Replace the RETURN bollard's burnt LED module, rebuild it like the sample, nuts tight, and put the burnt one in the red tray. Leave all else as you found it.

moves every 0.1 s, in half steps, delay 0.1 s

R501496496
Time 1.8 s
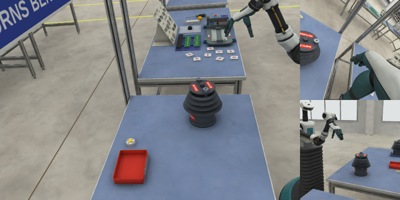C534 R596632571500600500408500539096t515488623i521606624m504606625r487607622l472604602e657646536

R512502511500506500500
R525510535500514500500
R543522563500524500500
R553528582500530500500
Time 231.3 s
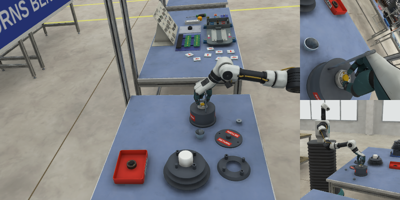C534 R545702535496598517401499483010t515529624i515564625m507544574r490540566l479539560e644664505

R502536499
R502538499
R502542499i500501500
R502544499t501501500
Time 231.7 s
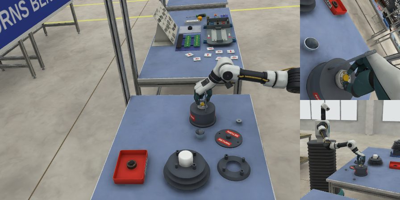C534 R545702534496598518401499483010t515529624i515564625m507544574r490540566l479539560e643665504

R502546499
Rt501504499i501496499
Rt502512497i502488497m500500497r500500498l500500498
Rt502520495i503481494r500500497
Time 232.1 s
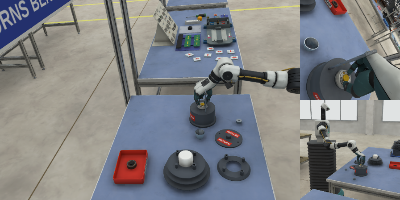C534 R545702534496598518401499483010t514529624i515564625m507544574r490540566l479539560e643665504

R504546499t503520494i503481493m500500497l500500497
Rt503511497i501492497m500500497r500500497
Rt502504500i500498500m500500497r500500497l501500498
Rm500500497r500500497l500500498
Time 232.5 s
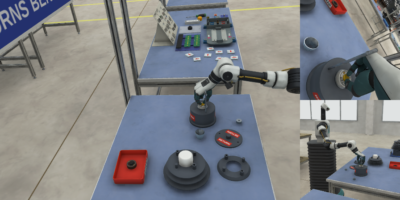C534 R544702535495598518401499483000t513535622i516556623m507544570r490540562l479539557e643665504

Rt502500501i500501501m500500497r500501498l500500498
R502530499i499502501m500500499
R504510499t502496502i499507502m499500502r500500502l500500502
R502488499t502491502i499511502m499499504r499500504l500500504
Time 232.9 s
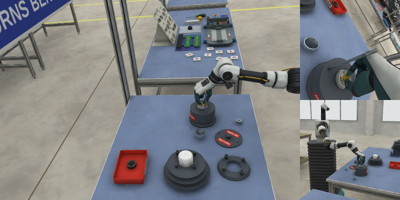C534 R545702535496598517401499483001t513534622i516558623m507544568r491540560l479539555e643665504

R503470497t502490502i499512502m500500503
R503462495t501491501i499510501m500500502r500500502
Rt500496501i499504501m500500502r500500502l500500502
R505486495t500499500m500500502r500500502
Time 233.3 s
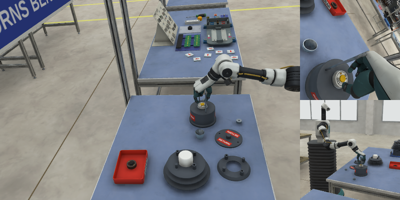C534 R544698535497599517401500483017t515525624i515569625m506544571r490540564l478539558e644663506

Rm500500502
Rm500500502
hold
hold
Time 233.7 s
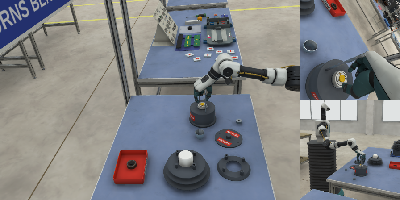C534 R545698535497599517401500483017t515525624i515570626m506544574r490540566l478539560e644663506

Rm500500501
hold
R502498499
hold
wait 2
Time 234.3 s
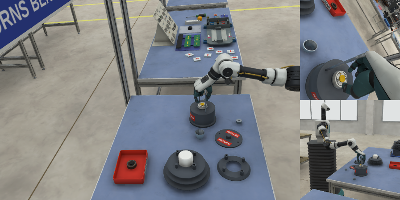C534 R544698535497599517401500483017t515525624i515570626m506543574r490540566l478539560e644663506

R503498497t500494500i500504499
R503500497t500488500i500511499
R502502499
R504504499i500507500
R504506499t500497500
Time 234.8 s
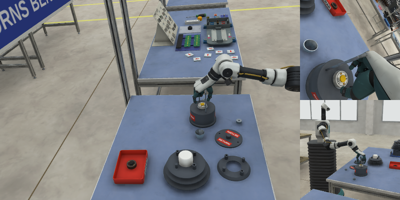C534 R544699535497599517401500483032t515514624i515580625m506544574r490540566l478539560e644663506

R505508497
R502508499
R503510497
R502512499
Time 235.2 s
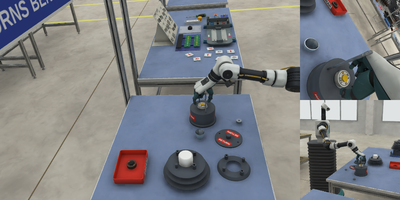C534 R545701535497599517401500483035t515512624i515581625m506544574r490540566l478539560e644664505

R503514497
R502514499
R503510497
R505506497
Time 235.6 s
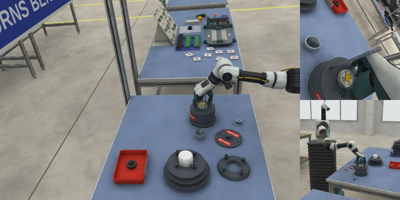C534 R545704535497599517401500483035t515512624i515581625m506544574r490540566l478539560e644665505

R505500497
hold
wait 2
Rt500506500i500495500
hold
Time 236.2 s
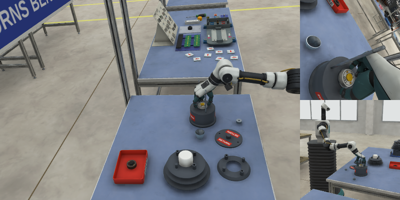C534 R545705534497599517401500483035t515512624i515581625m506544574r490540566l478539560e644666505

Ri500495500
Rt500504500i500495500
Rt500504500i500495500
Rt500499500i500495500
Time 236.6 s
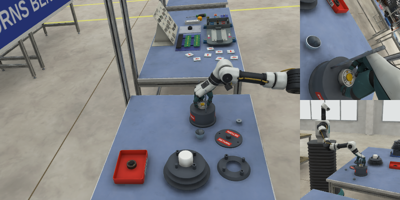C534 R545705534497599517401500483027t515518624i515575625m506544574r490540566l478539560e644666505

Rt500503500i501496500
R502496499t500510498i501490498m500500497r500500498l501500498
Rt501518497i502485497r500500497
Rt501517496i502484496m500500497l501500497
Rt501519496i502483496m500500497r500500497
Rm500500497r500500497l501500497
Rm500500497
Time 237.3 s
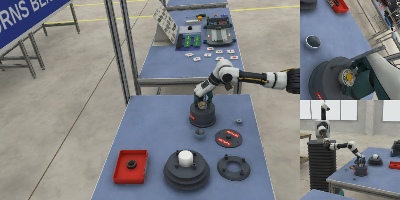C534 R545705534497599517401500483023t515520624i515573625m506544571r490540563l479539557e644666505

Rm500500497r500500497l500500498
Rm500500497l500500498
hold
Rt502518496m500500497r500501498l500501498
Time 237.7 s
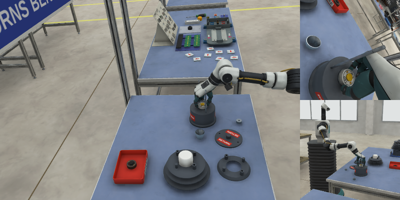C534 R545705534497599517401500483023t515520624i515573625m506544566r490540559l479539554e644666505

R502494499
hold
Rm500501499r500501499l500501499
hold
hold
Rm500501499r499501499l500501499
R503492497
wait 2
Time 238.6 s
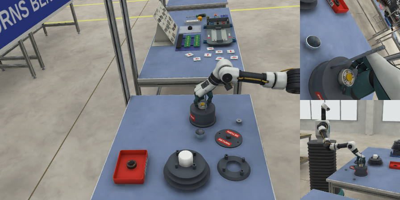C534 R545705534497599517401500483024t515520624i515573625m506545562r490542556l478542551e644665505

Rt501514498i501487498r500501500
R502494499t500505499i500496499r500501500
Rt500499500i500501500r500499500
R502496499t500497500i500503500r500499500
Rt500495500i500505500
Rt500492500i500509500m500499505r500499504l501498503
Rt500494500i500506500m500499506l500499503
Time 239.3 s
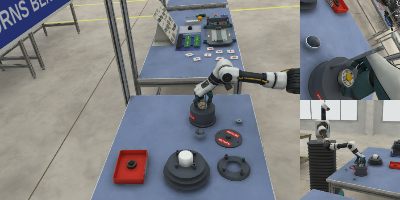C534 R545705535497599517401500483031t515515624i515577625m506545562r490542556l478542551e644665505

Rt500497500m500500506r500499507l501498505
Rm500500506l500499503
R505498497m500499505r500500504l500500502
Rm500499504r500500502l500500502
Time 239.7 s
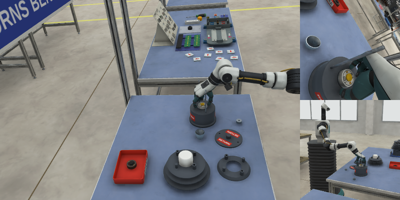C534 R545705534497599517401500483037t515511624i515582625m506544572r490541564l478540556e644666505

Rr500500502
Rm500500501
Rm500500501l501500502
Rr500500501
R502482499
R502460499l500499501
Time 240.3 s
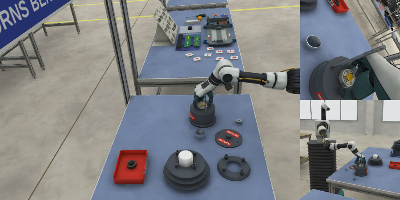C534 R545705534497599517401500483037t515511624i515582625m506544574r490540566l479540559e645666505

R502436499
R502420499
R502412499
R503408497
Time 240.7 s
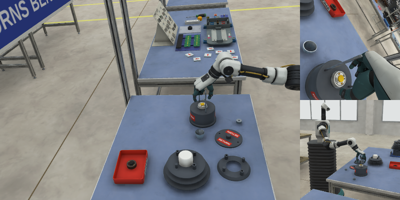C534 R545694534497599517401500483037t515511624i515582625m506544574r490540566l478539560e644662507

R503412497
R502410499
R505408497
R508406494
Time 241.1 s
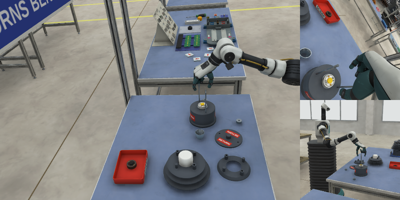C534 R545677534497599517401500483037t515511624i515582625m506544574r490540566l478539560e642657509

R519426472
R536460441
R543504413
R531540402
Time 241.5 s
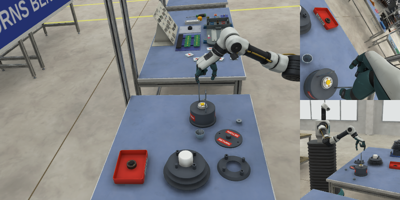C534 R549665527497598517401500483037t515511624i515582625m506544574r490540566l478539560e643653512

R506566405
R481580413
R463586428
R452588442
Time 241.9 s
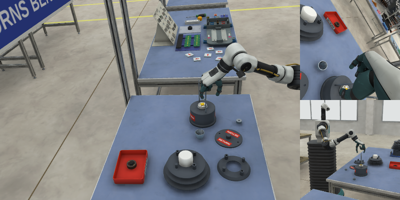C534 R548681508497599517401500483037t515511624i515582625m506544574r490540566l478539560e645667504

R451588454
R455588465
R464582477
R475572486
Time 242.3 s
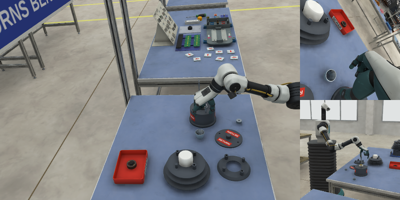C534 R539697502498599516401500483037t515511624i515582625m506544574r490540566l478539560e639674491

R485556492
R495538497
R500522498
hold
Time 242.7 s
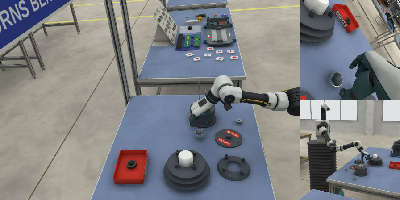C534 R536708500497599517401500483037t515511624i515582625m506544574r490540566l478539560e638677484

hold
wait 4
R500494500
hold
hold
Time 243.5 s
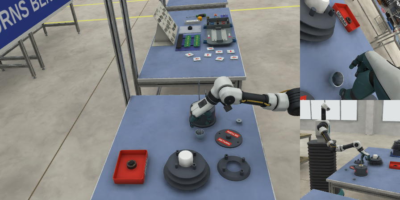C534 R536708501497599517401500483037t515511624i515582625m506544574r490540566l478539560e638678484

hold
R503516497
R503538497
R503552497
R502546499
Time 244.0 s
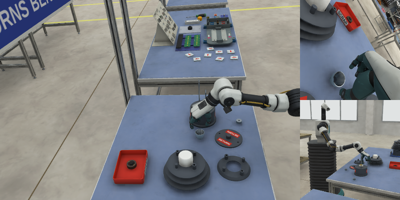C534 R536712500497599517401500483037t515511624i515582625m506544574r490540566l478539560e638678483

R502534499
R502524499
hold
R503502497
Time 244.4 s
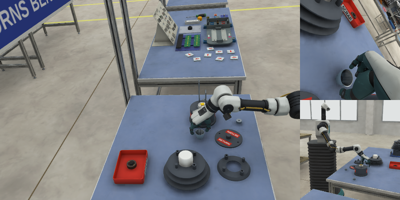C534 R536721500497599517401500483037t515511624i515582625m506544574r490540566l478539560e639680481

hold
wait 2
Rt500505500i500495500
hold
Ri500495500
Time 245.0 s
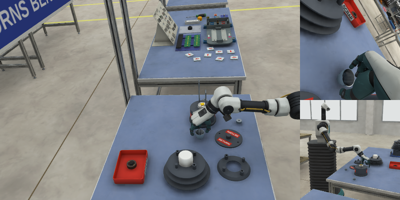C534 R536721500497599517401500483035t515512624i515581625m506544574r490540566l478539560e639680481

Rt500504500i500495500
Rt500504500i500495500
Rt500504500i500495500
Rt500499500i500499500
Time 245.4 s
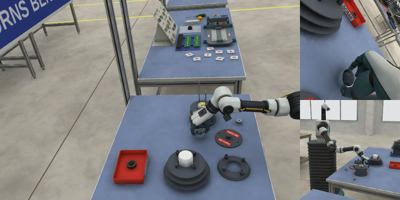C534 R536721500497599517401500483027t515517624i515575625m506544574r490540566l478539560e639680481

Rt500504499i501496499m500500499r500500499l501500499
Rt500509499i501491499m500500497r500500497l501500497
Ri501492499
Rt500509499i500492499m500500497r500500497l501500497
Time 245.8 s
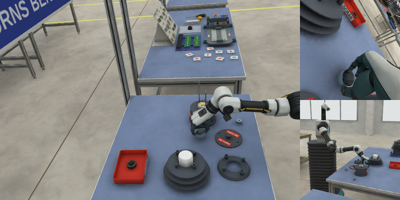C534 R536721500497599517401500483025t515518624i515573625m506544572r490540564l479539558e639680481

Ri501491498m500500497r500500497l501501497
Rm500500497
Rt501509499m500500497r500500497l500500498
Rm500500497r500500497l500500498
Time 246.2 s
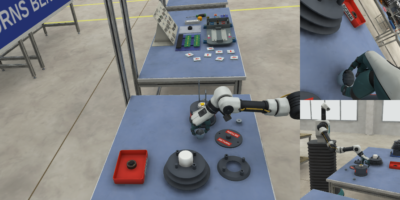C534 R536721500497599517401500483025t515518624i515572625m507544569r490540561l479540555e639680481

hold
R502480499i500492499m500500497r500501497l500501498
R502454500
R496424507
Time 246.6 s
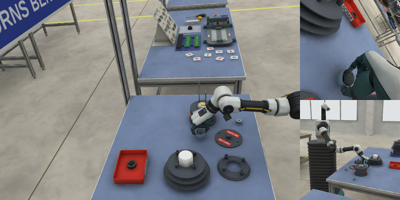C534 R536719500497599517401500483025t515518625i515573625m507544565r490541558l479540552e639680481

R488404516t502509499m500501498r500501499l500501499
R479392528
R474390539
R476390550t500509498r499501499l500501499
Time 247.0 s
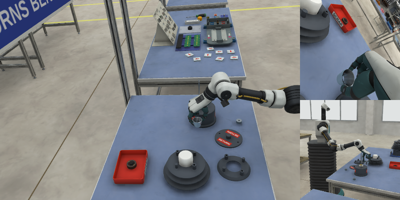C534 R533701504497599517401500483025t516518625i515573625m507545563r490542557l478541551e634674485

R481394555
R490394559
R500396564
R514402565
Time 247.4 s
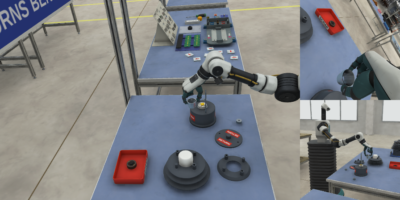C534 R529681516497599517401500483025t515519624i515573625m507545563r490542556l478542551e626661488

R528402566
R547414562
R564426558
R569460549
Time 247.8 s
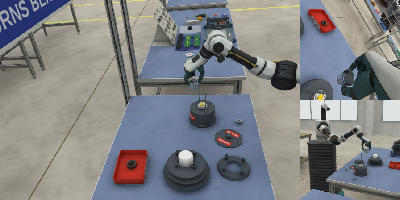C534 R535664529497599517401500483025t515519624i515573625m507545563r489542556l478542551e625650496

R556502532
R536536514
R516552502
R507556497
